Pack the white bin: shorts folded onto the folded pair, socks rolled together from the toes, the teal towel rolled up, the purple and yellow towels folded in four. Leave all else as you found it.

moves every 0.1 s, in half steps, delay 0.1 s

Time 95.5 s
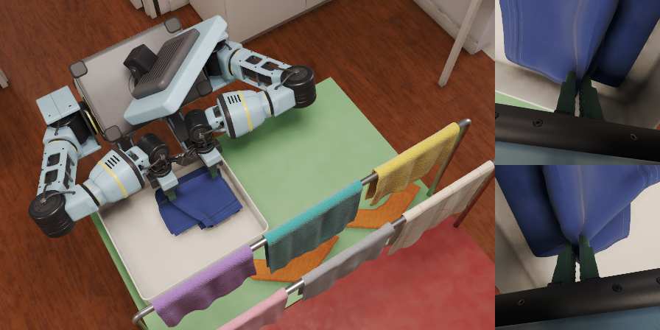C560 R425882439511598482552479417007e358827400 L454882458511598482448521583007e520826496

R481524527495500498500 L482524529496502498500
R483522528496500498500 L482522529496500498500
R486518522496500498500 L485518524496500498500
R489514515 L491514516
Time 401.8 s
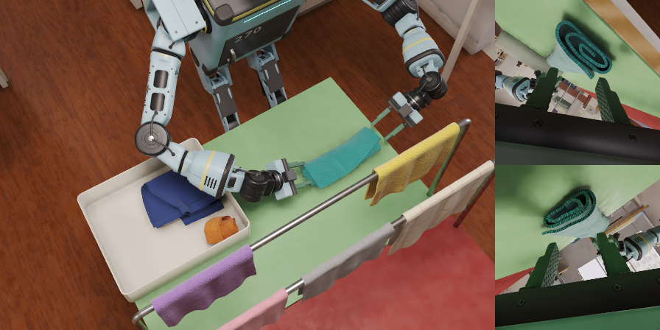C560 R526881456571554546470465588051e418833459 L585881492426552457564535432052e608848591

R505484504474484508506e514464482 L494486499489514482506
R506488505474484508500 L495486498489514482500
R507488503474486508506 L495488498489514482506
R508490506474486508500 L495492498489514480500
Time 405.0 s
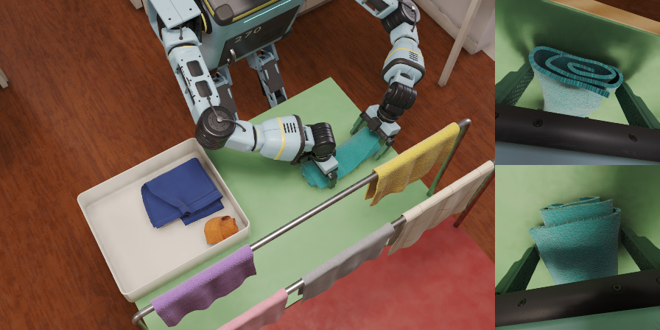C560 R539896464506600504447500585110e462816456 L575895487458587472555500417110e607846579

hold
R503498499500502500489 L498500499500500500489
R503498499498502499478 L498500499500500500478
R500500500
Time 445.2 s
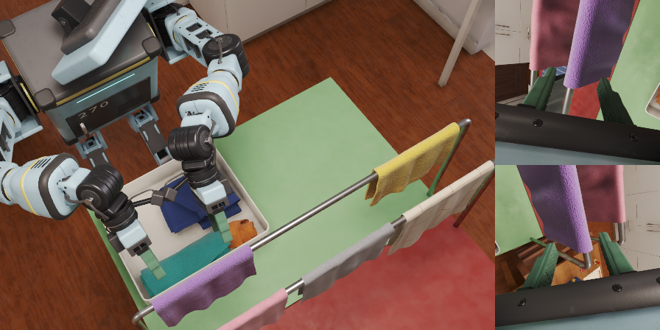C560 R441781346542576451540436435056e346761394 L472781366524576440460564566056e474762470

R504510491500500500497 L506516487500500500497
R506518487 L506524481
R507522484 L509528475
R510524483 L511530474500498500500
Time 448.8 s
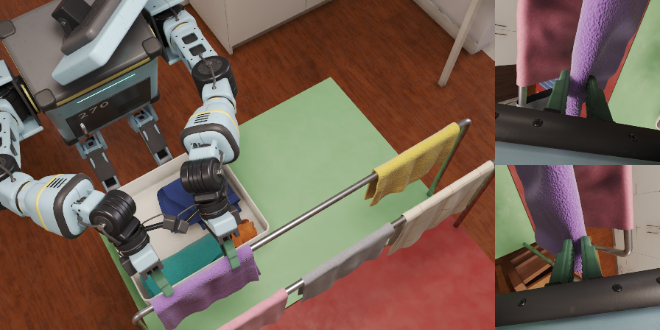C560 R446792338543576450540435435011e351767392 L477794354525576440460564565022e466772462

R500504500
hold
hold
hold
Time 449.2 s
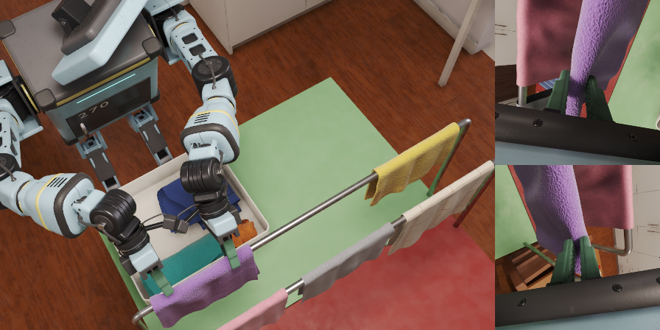C560 R446791338542576450539435435009e352767393 L477794354525576440460564565022e466772462

hold
hold
hold
hold
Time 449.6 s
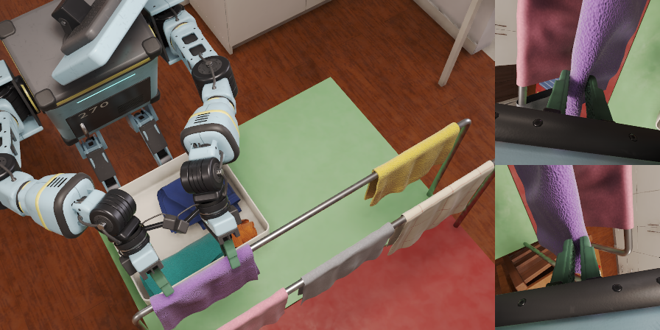C560 R446791338542576450539435435009e352767393 L477794354525576440460564565022e466772462

hold
hold
hold
hold
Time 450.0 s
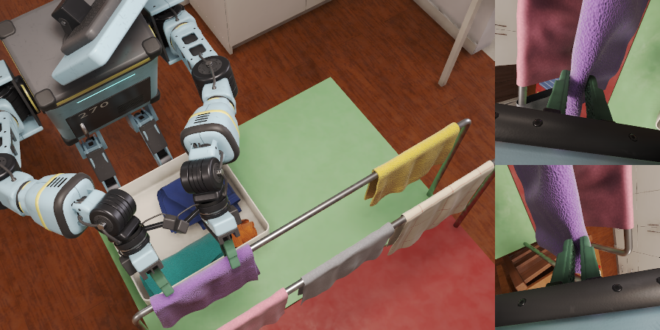C560 R446791338542576450539435435009e352767393 L477794354525576440460564565022e466772462

R500500500500500500500
hold
hold
hold
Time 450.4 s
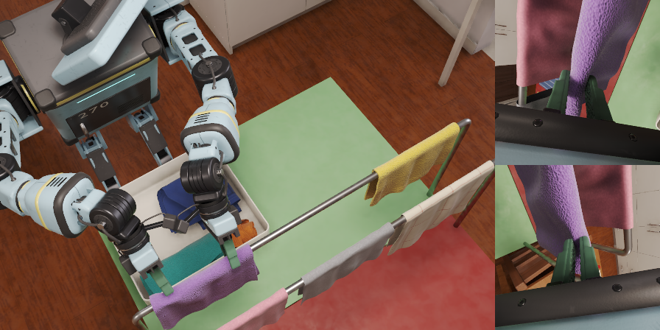C560 R445791338542576450539435435008e352766393 L477794354525576440460564565022e466772462

R500500500
hold
hold
hold
R501500498500500500517
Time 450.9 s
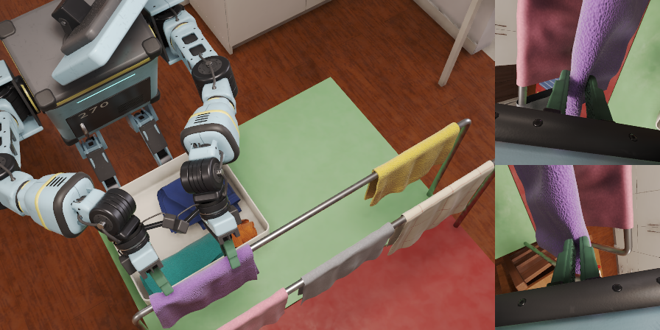C560 R445791338542576450539435435008e351766393 L477794354525576440460564565022e466772462

hold
R502502501
hold
R499500502500500500511
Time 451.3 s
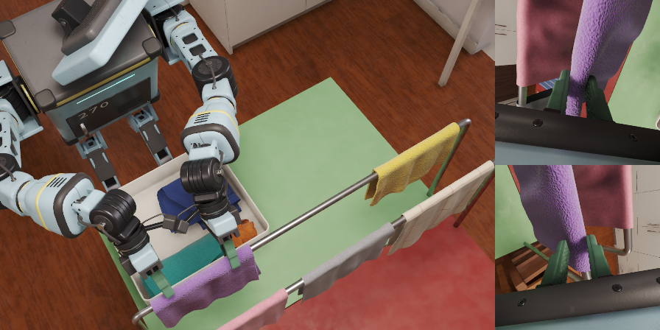C560 R446791338542576450539435435025e352767393 L477794354525576440460564565022e466772462

hold
hold
R503506497
R506516492502498501500
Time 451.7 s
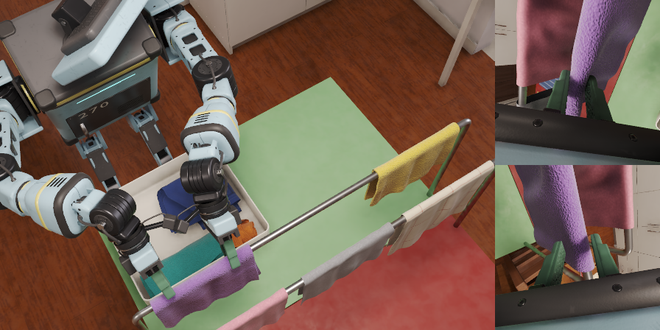C560 R445791338542576450539435435036e352766393 L477794354525576440460564565022e466772462

R508522488
R507516490
R504508495
hold
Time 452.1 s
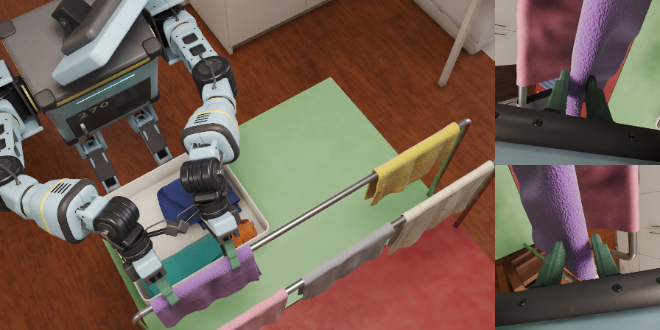C560 R447795336542577452540436434036e354769393 L477794354525576440460564565022e466772462

hold
hold
R500500500499500502497
hold
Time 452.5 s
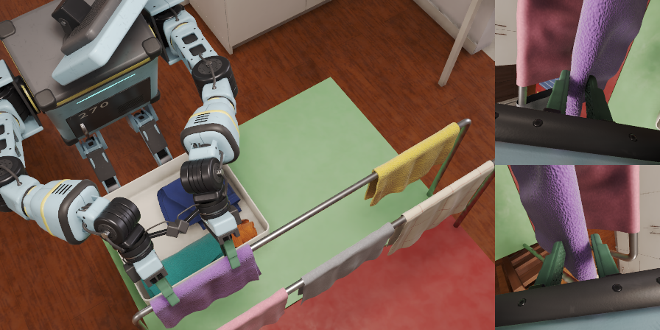C560 R447795336542577451540436434036e354769393 L477794354525576440460564565022e466772462

R500500500500500500497
hold
R499500502500500500497
hold
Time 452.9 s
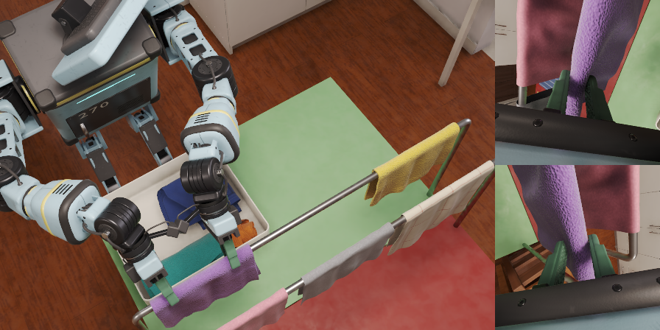C560 R447795335542577451541436434030e354769393 L477794354525576440460564565022e466772462

R499500502500500500497
hold
R499502502500500500497
hold
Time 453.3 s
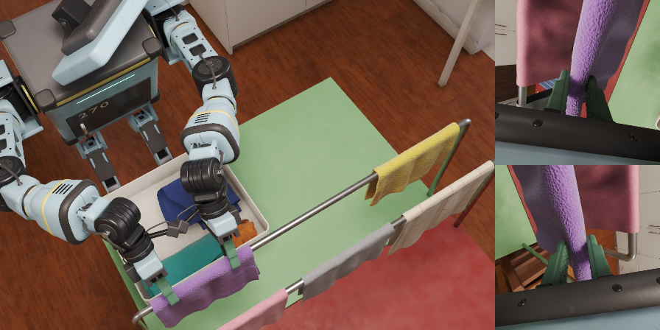C560 R447795335542576451540436435025e354769393 L477794354525576440460564565022e466772462

R498502504500500500497
hold
hold
hold
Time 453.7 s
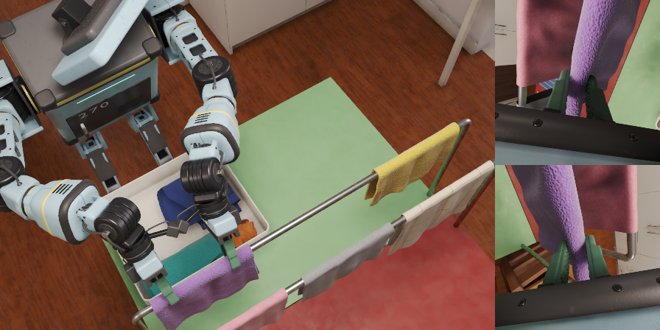C560 R447795335543576450540435435022e354769392 L477794354524576440460564565022e466772462

hold
hold
R498498505504500502500 L498500504
R496494509 L496500505
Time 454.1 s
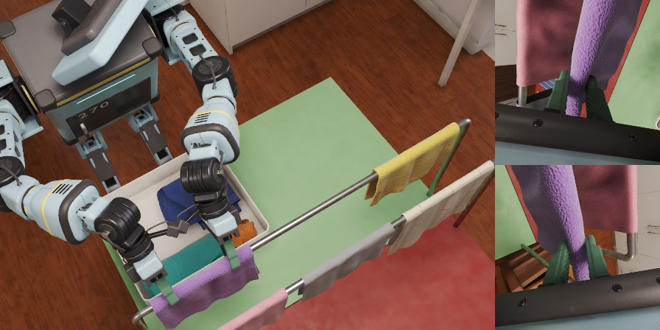C560 R447795335543576450540435435022e354769392 L477794354524576440460564565022e466772462

R495492511 L494496508
R493492510 L493494510503502499500
R492490512 L493492510
R492490512 L491490511500500500500
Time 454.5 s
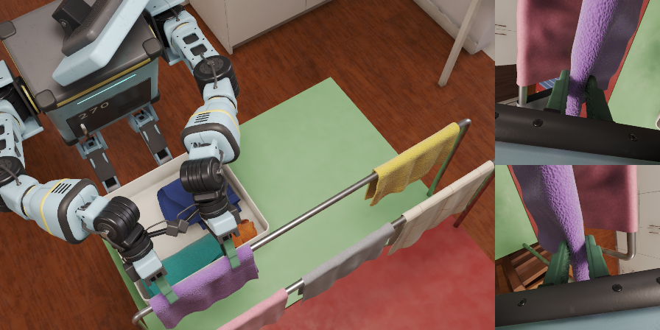C560 R447794336542577451540436434022e354769393 L477794354525576440460564566022e467771462

R494490513 L491488511
R494490513 L492490512
R493492510502502501497 L492490512
R494494508 L491490511
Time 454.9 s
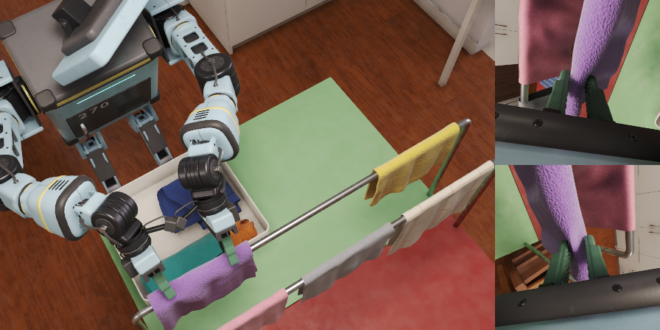C560 R446792338542577451540436434020e352767393 L477792356525576440460565565022e468771463

R497494507500500500497 L494494508502500501497
R497494503 L498496505
R497494503500500500497 L496494505500500500497
R498492505 L496492505
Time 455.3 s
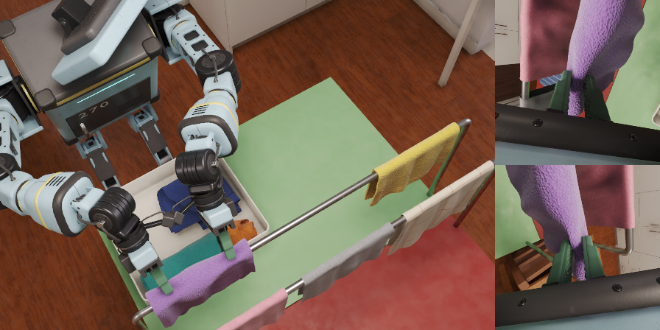C560 R445791339542577451540436434015e351767393 L475790358525576440460564566018e469769464

R498492505500500500497 L498492505500500500497
R498494504 L498494504
R498496504 L498496504500500500497
L499496502
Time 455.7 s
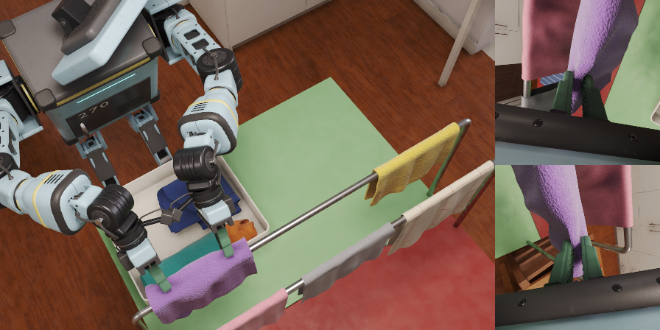C560 R444789340542577451540436434012e351766393 L475789358525576440460564566013e469769465

R499498502
hold
hold
hold
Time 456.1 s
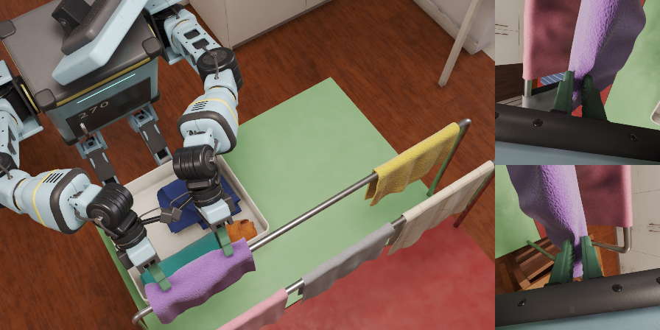C560 R444789340542577451540436434012e350765393 L474788359525576440460564565012e469768465

hold
hold
L499500502
hold
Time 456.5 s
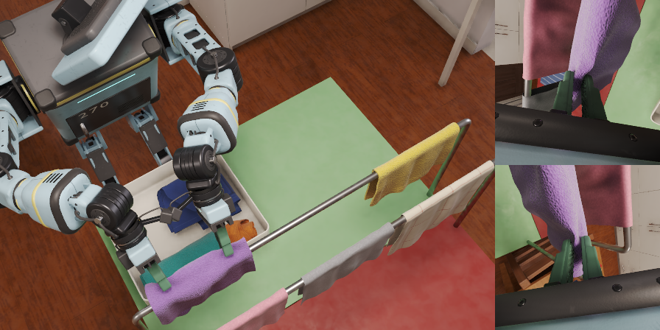C560 R444789340542577451540436434012e350765393 L474788359525576440460564565012e469768465

hold
hold
hold
hold
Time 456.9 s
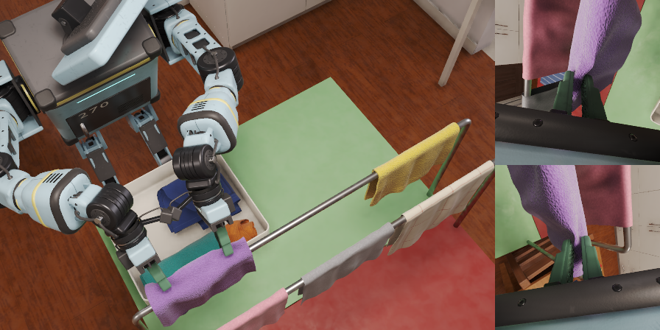C560 R444789340542577451540436434012e350765393 L474788359525576440460564566012e470768465

hold
hold
hold
hold
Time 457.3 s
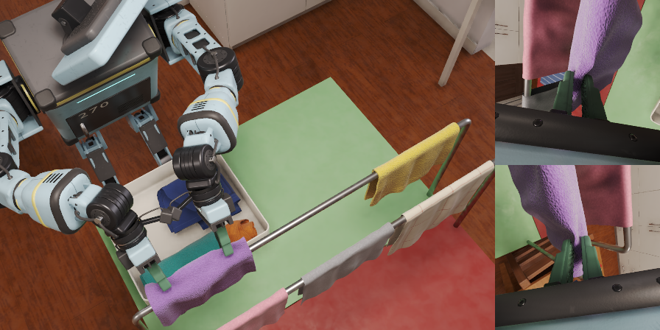C560 R444789340542577451540436434012e350765393 L474788359525576440460564566012e470768465

hold
hold
hold
hold
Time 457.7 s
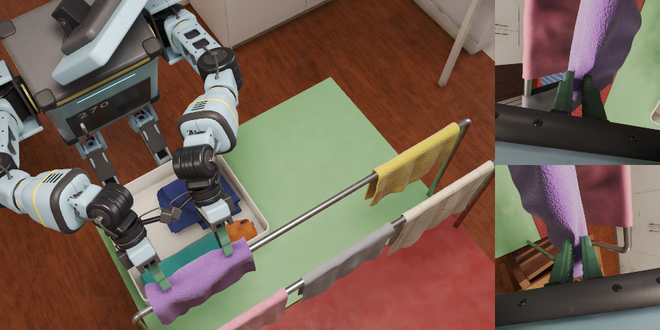C560 R444789340542577451540436434012e350765393 L474788359525576440460564566012e470768465

hold
hold
hold
hold
